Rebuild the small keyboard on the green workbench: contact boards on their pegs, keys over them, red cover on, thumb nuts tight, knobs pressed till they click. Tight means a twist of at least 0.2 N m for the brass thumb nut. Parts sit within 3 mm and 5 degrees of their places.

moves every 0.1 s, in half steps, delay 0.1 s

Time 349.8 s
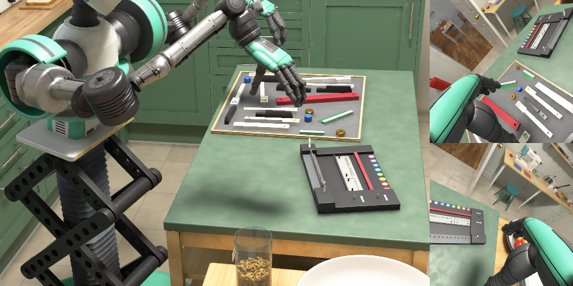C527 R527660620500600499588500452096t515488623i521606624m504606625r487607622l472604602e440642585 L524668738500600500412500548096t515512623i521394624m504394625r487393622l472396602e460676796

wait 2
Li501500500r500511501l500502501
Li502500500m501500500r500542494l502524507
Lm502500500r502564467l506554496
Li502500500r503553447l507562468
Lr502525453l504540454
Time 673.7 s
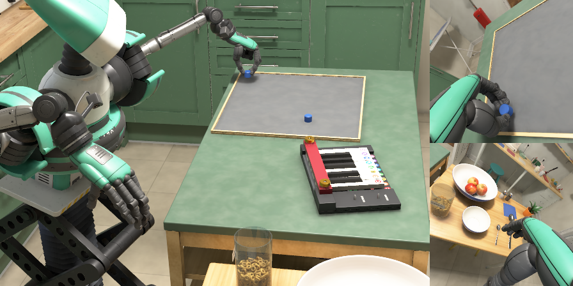C527 R447673526500600500589500455096t515488623i521606624m504606625r487607622l472604602e341643534 L517713796500600500402500483013t514467623i525440626m506440624r490459557l479459552e421687755

L533468384500514500500e506502501
L535488375500514502500t505476491r499499499
L536498371498516502500t505478492i496514495m500509496
L538500371498516500500r499499499
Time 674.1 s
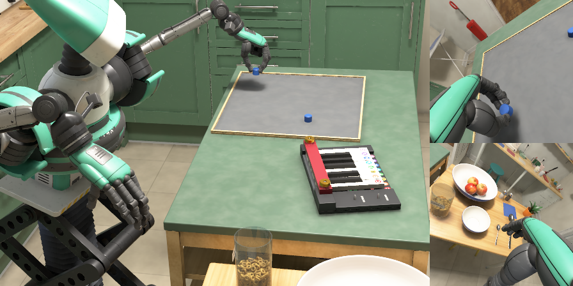C527 R446673526500600500589500455096t515488623i521606624m504606625r487607622l472604602e341643534 L523705773500600501400500492013t514468624i525440626m506440624r490458557l478458551e422686756

L538500369498516500500t505479493m499508497e530494507
L536500369498516500500t504480493i497514495r500499500e537492507
L538498371498516500500e547490508
L538498371500516500500m500506497e557480509
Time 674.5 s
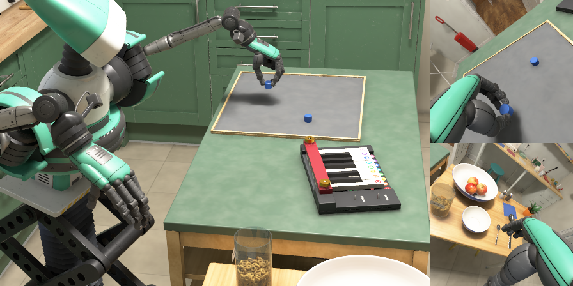C527 R447673526500600500589500455096t515488623i521606624m504606625r487607622l472604602e342643534 L531705745500600500400500503013t515468624i524439626m506440624r490458556l478458551e428685757

L538500371500516500500t503480493e566476508
L536500371498514500500i498514495e574476503
L536500371498514500500
L538498371500516498500
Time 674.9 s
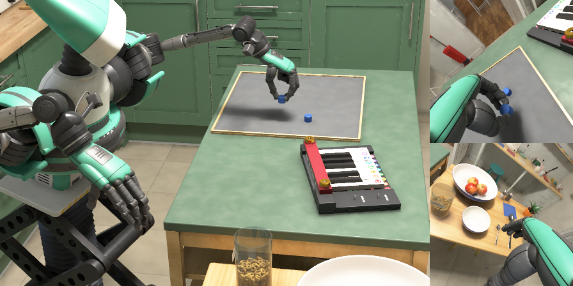C527 R447673526500600500589500455096t515488623i521606624m504606625r487607622l472604602e342643534 L538706718499600500401499514013t515468624i524439626m505440624r490457556l478458551e442680759

L536500369500516498500
L536500369498516500500
L538498371498516500500
L536498371498516500500
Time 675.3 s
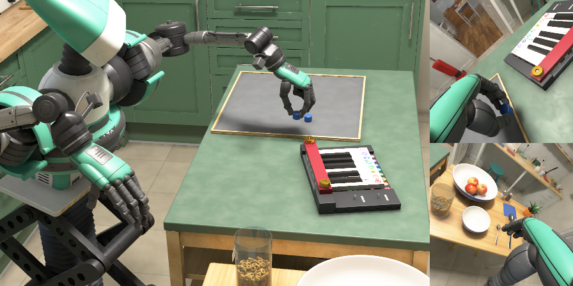C527 R447673526500600500589500455096t515488623i521606624m504606625r487607622l472604602e341643534 L546705690500600501403499526013t515468624i524439626m506440624r490457556l478458551e463670755

L536498371498514498500
L538498371498514498500
L538498371498516498500e590456418
L538498369498516498500e581456409
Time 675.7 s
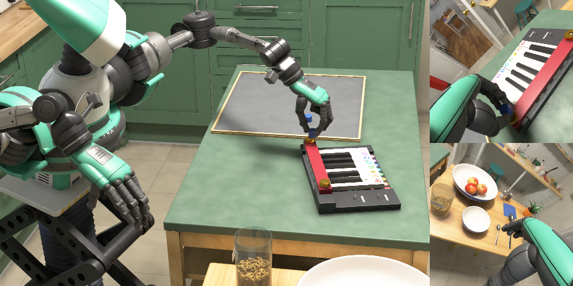C527 R447673526500600500589500455096t515488623i521606624m504606625r487607622l472604602e341643534 L554706662499600500407499536013t515468624i524439626m506440624r490457556l478458551e484660742

L538496369498516498500i497515494m500506498
L536498371500516498500
L536498373498514498500
L535500383498514500500
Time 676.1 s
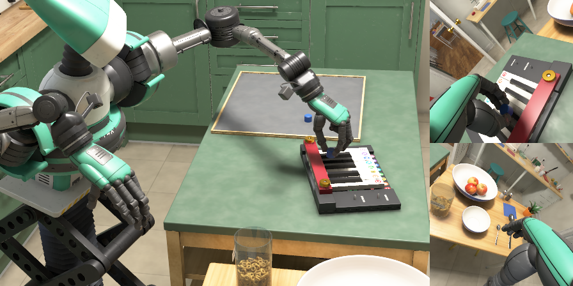C527 R447673526500600500589500455096t515488623i521606624m504606625r487607622l472604602e342643534 L561706635499600501412499547013t515468624i525439626m506440625r490457556l478458551e500652721

L532502392498512498500e531496400
L526512414498510498500e522502416
L520520434498508498500e514508433
L513526463
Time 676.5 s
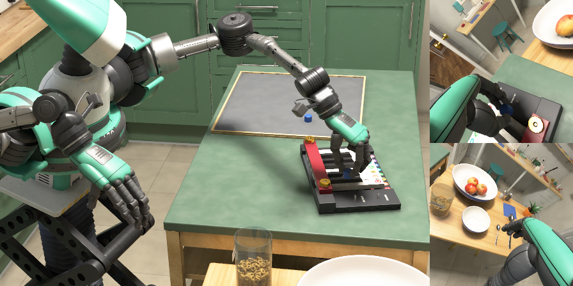C527 R447673526500600500589500455096t515488623i521606624m504606625r487607622l472604602e341643534 L568707612499600501416499555013t515468624i525439626m506440625r490457556l478458551e507651700

L509524485
L504516498
hold
hold
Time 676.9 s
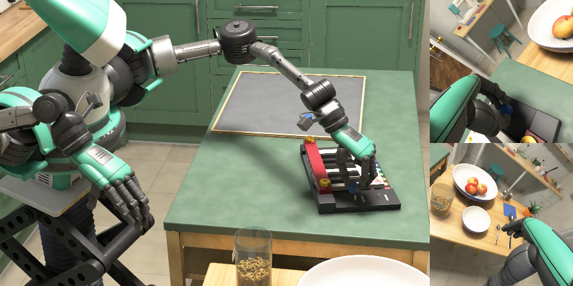C527 R447673526500600500589500455096t515488623i521606624m504606625r487607622l472604602e341643534 L569712606500600500417500556013t515468624i525439626m506440625r490457556l478458551e508654694

hold
L504504502
L506508503
L504512500500502500500
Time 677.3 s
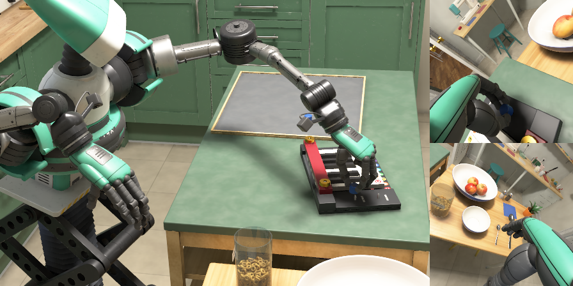C527 R447673526500600500589500455096t515488623i521606624m504606625r487607622l472604602e341643534 L570713607500600500417500556013t515468624i525439626m506440625r490457556l478458551e508654694

L502512500
L500514500
L500514500
L500516500
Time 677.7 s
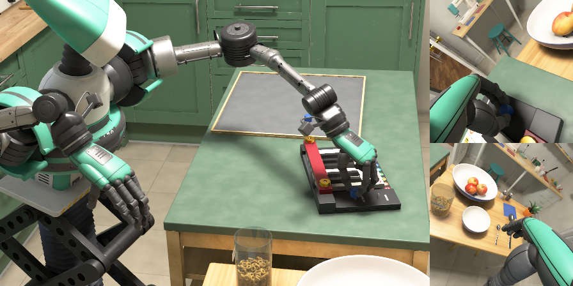C527 R447673526500600500589500455096t515488623i521606624m504606625r487607622l472604602e341643534 L570716607500600500418500557013t515468624i525439626m506440625r490457556l478458551e508655694

L500516500
L500516500
L498518502
L500522502
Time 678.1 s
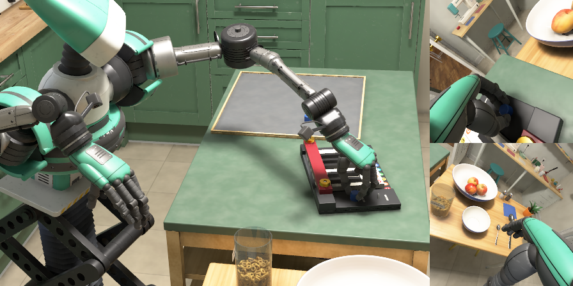C527 R446673526500600500589500455096t515488623i521606624m504606625r487607622l472604602e341643534 L570718606501600500418501557013t515468624i525440625m506440624r490457556l478458551e509657694

L500526500t505479493i496515494
L500524500t505478492i496516493
Lt505477492
Lt505475491i497516494m501507498
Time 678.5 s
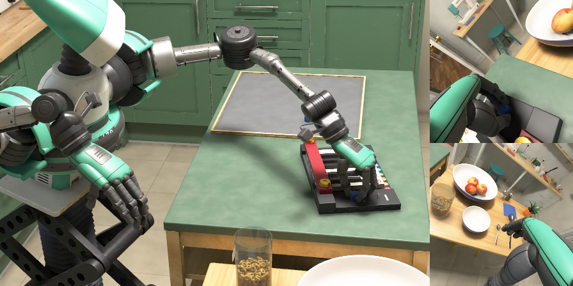C527 R446673526500600500589500455096t515488623i521606624m504606625r487607622l472604602e341643534 L570719606501600499418501557012t515468624i523441625m505441624r490457556l478458551e509657694

Lt505473489i497517493m501507497
Lt505472489m501508497
L500512502t505473489
L498506502m500507497
L498500502t504474489m500507497
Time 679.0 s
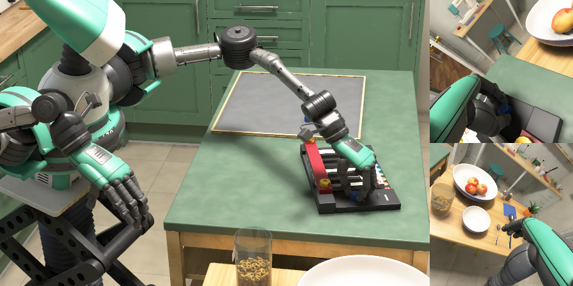C527 R446673526500600500589500455096t515488623i521606624m504606625r487607622l472604602e342643534 L570719606501600500418501557013t516468624i523440625m506440624r490457556l478458551e509657694

L498496500
L500494500t504475490i498517493
L500494500
Lt504476491
Lt503477492i497516494m500507498
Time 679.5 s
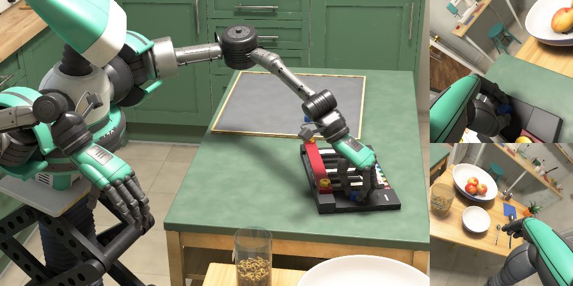C527 R447673526500600500589500455096t515488623i521606624m504606625r487607622l472604602e341643534 L570719607500600500418500557013t516468624i524440625m506440625r490457556l478458551e509657694

Lt503478492m500506498
hold
Lt502484495i497512496m500504499
Lt501494499i499504499m500501500
L500498500t500501500i500499500m500499500
Lt500501500
Lt500501499i500498499m500498499
Lt500501500i500498500m500497500
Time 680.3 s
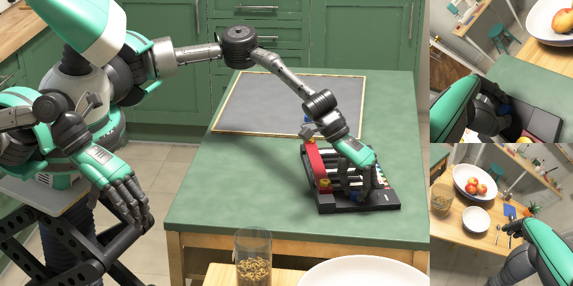C527 R447673526500600500589500455096t515488623i521606624m504606625r487607622l472604602e341643534 L570718606500600500418500557017t515470625i524438626m506439625r490457556l478458551e509657694

Lt500505500i500494500m500493500r500501501l500501501
Lt500505500m500493500r500502504
Lt500503500i499496500m500495500r500501503l501502505
Lr500501507l501501503
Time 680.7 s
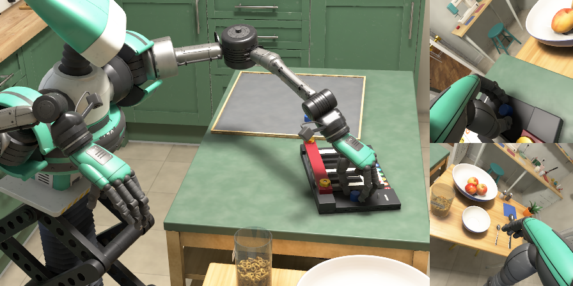C527 R447673526500600500589500455096t515488623i521606624m504606625r487607622l472604602e341643534 L570718606500600500418500557026t515474624i524433625m506433625r490458557l478459552e509657694

Lr500501505l501502504
L500490500r500501505l500501504
L500470500r500500502e498482500
L498450518i500499500r500500502l500499503e494474520
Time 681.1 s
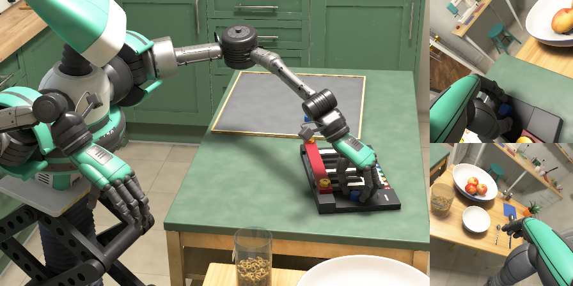C527 R447673526500600500589500455096t515488623i521606624m504606625r487607622l472604602e341643534 L570718606500600500418500557028t515475624i524432625m506431625r490460564l479461557e509657694

L494436544l501500501e490474545
L491444579l501500501e483482577
L486468613e472494604
L484492635e461510619
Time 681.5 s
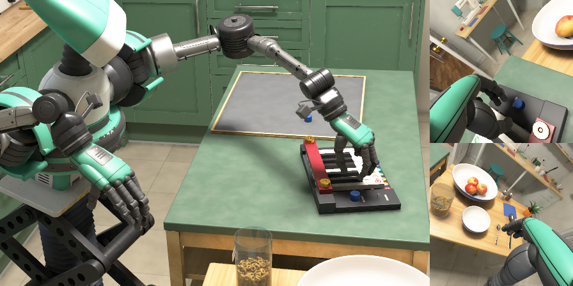C527 R447673526500600500589500455096t515488623i521606624m504606625r487607622l472604602e341643534 L569706618500600500418500557029t515475624i524431625m506431625r490460566l479461559e505652709

L483500639e451516616
L483502639e444520607
L483500639
L481502639
